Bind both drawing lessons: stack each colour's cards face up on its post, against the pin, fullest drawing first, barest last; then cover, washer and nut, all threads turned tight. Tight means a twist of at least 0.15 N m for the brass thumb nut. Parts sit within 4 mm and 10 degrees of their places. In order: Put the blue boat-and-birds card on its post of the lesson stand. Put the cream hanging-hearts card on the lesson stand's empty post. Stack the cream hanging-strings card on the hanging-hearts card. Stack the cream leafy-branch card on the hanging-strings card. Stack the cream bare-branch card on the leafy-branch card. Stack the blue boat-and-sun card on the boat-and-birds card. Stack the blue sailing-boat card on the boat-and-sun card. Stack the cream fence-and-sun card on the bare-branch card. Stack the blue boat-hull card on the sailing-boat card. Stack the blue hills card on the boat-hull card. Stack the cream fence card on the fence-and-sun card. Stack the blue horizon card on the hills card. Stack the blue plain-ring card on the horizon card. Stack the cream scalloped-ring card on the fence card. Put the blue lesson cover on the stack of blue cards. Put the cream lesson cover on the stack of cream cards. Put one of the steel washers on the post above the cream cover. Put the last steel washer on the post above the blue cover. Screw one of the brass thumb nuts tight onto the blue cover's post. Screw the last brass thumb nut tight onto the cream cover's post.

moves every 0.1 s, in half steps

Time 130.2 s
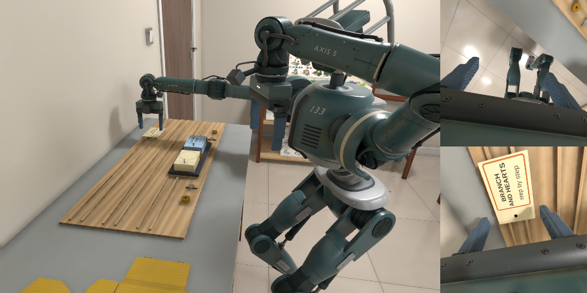C526 R422631557500600500599500486083e497580554 L528567398500600500472500596110e591528359

R499536498
R501534497
R500522500
hold
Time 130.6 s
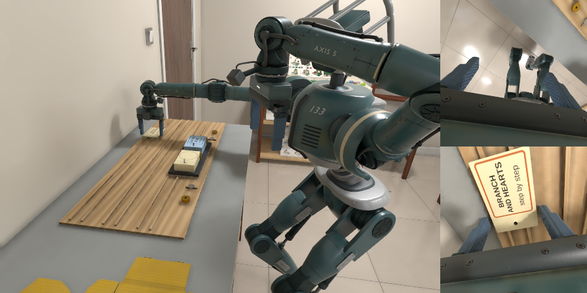C526 R422638557500600500599500485083e498583555 L528567398500600500472500596110e591528359

hold
hold
R500500500500500500460
R500500500500500500460
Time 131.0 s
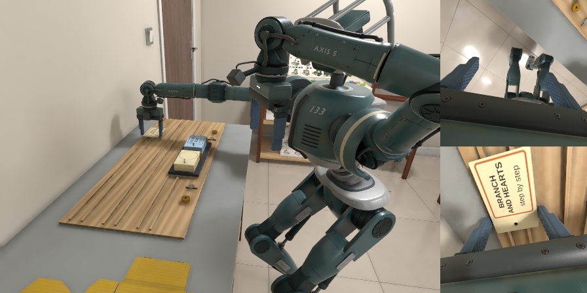C526 R422638557500600500599500485074e498583554 L528567398500600500472500596110e591528359

R500500500500500500460
R500500500500500500490
R502496499500500500490
R502478499500500500490
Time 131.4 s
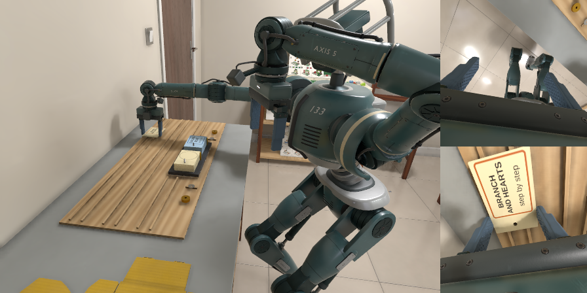C526 R423637557500600500599500485073e498583555 L528567398500600500472500596110e591528359

R504460494
R521448469
R538448441
R551458424499498498500
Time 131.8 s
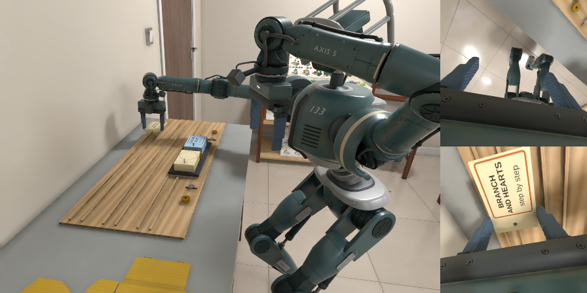C526 R428626548499600500599501486073e501581561 L528567398500600500472500596110e591528359

R556472414
R558482408499498498500
R560488408499498498500
R560492408499496498500
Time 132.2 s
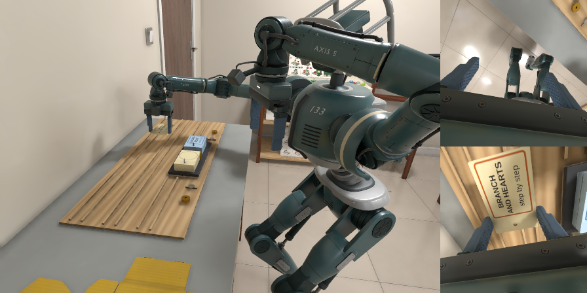C526 R440622529499600501599501487073e503581566 L528567398500600500472500596110e591528359

R560494408
R559496406499498498500e494496489
R560498408499498498500e489496481
R559498406
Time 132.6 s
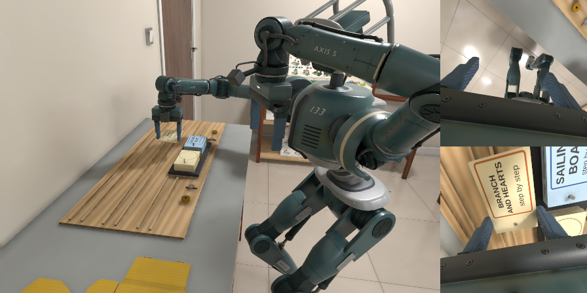C526 R452621508499600500599501489073e502581564 L528567398500600500472500596110e591528359

R558500408499498498500
R558500408499496498500
R557500411
R554502416500498500500
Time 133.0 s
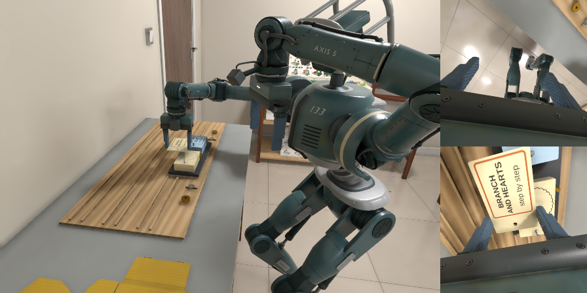C526 R464621489500600500600500491073e498582555 L528567398500600500472500596110e591528359

R547504425
R534508447
R519510470
R508508486
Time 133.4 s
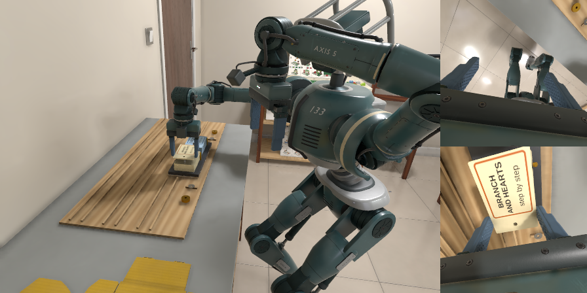C526 R471623479500600500600500491073e495583548 L528567398500600500472500596110e591528359

hold
R500500500
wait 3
R501500502
R503502501
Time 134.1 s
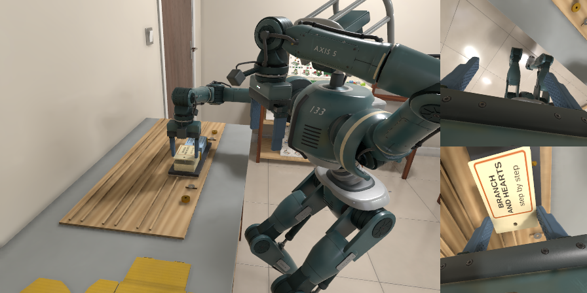C526 R471623479500600500600500491073e495583548 L528567398500600500472500596110e591528359

R503506501
R500512500
R500520500
R500524500
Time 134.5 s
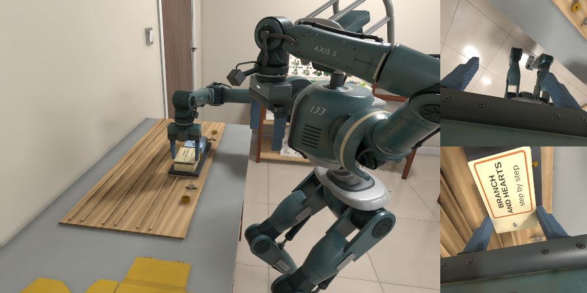C526 R471627479500600500600500491073e495585548 L528567398500600500472500596110e591528359

R500516500500504500500
R500508500500508500500
R500502500500508500500
hold
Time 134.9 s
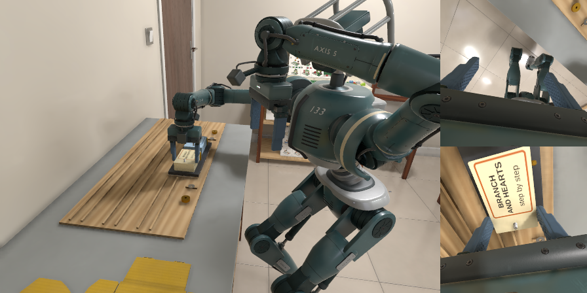C526 R471628479500600500599500487073e496585548 L528567398500600500472500596110e591528359

hold
hold
R500502500500500500511
hold
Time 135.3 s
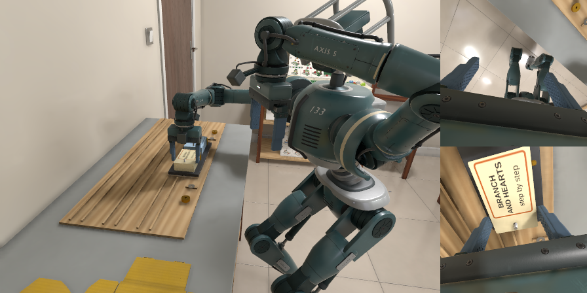C526 R471628479500600500599500487082e496586548 L528567398500600500472500596110e591528359

hold
hold
R500498500
R500484500
R502468495
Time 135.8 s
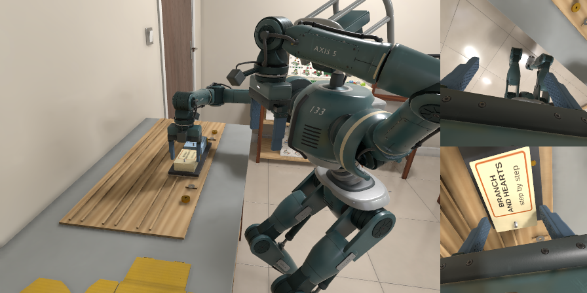C526 R471626479500600500599500487084e496585548 L528567398500600500472500596110e591528359

R511468466
R520478433
R526494414502498499500
R527506411
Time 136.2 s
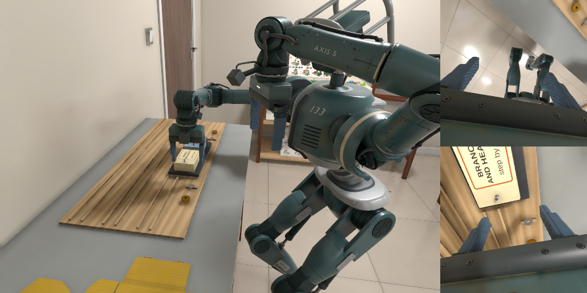C526 R476622464500600500599500488084e493583537 L528567398500600500472500596110e591528359

R524520421
R519532436
R511536460
R505532483498498501500
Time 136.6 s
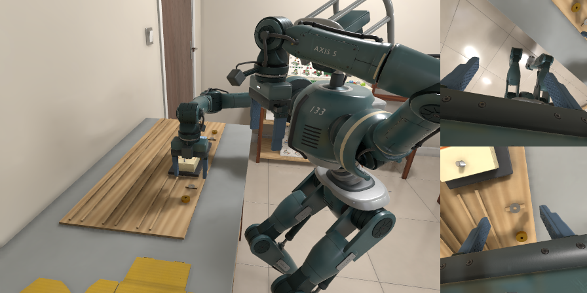C526 R479629452500600500599500488084e492585525 L528567398500600500472500596110e591528359

R501520497
hold
hold
R500502500500500500460
R500506500500500500460
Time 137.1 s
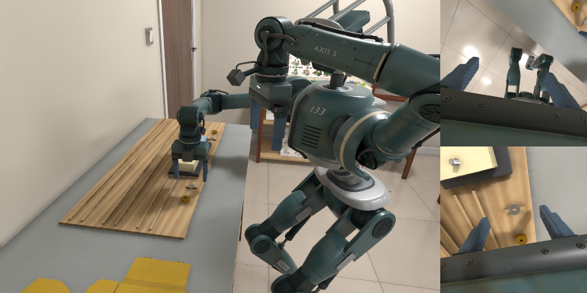C526 R479631452500600500599500488081e492586525 L528567398500600500472500596110e591528359

R502512499500500500460
R502514499500500500460
R500516500500500500467
R500516500
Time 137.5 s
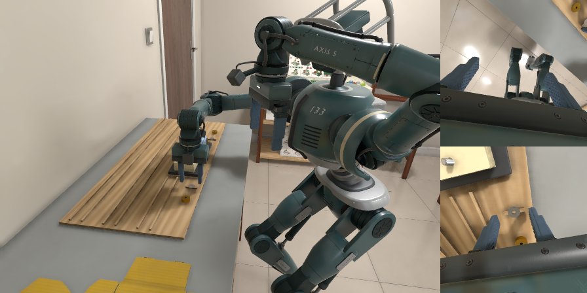C526 R479633452500600500599500488050e492588525 L528567398500600500472500596110e591528359

R500516500
R500514500
R500512500
R500510500
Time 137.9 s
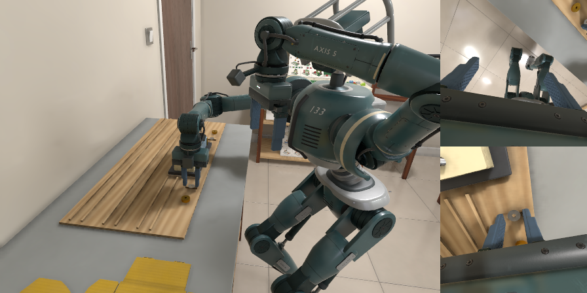C526 R479637452500600500599500488030e493589525 L528567398500600500472500596110e591528359

R500508500
R500506500
hold
hold
R500502500500500500470
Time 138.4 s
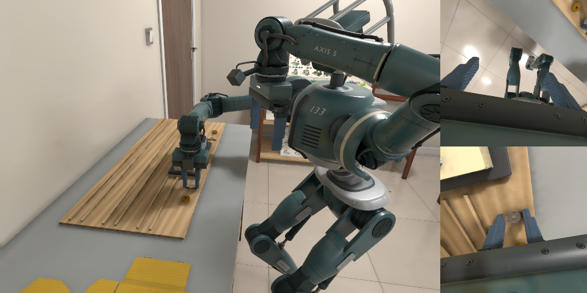C526 R479638452500600500599500488030e493590525 L528567398500600500472500596110e591528359

hold
hold
hold
R500494500
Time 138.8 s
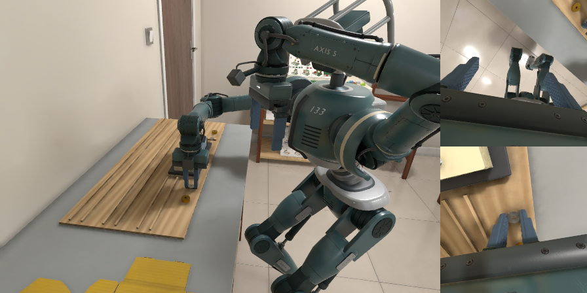C526 R479638452500600500599500488021e493590525 L528567398500600500472500596110e591528359

R500476500
R498452507
R492434520
R484434542
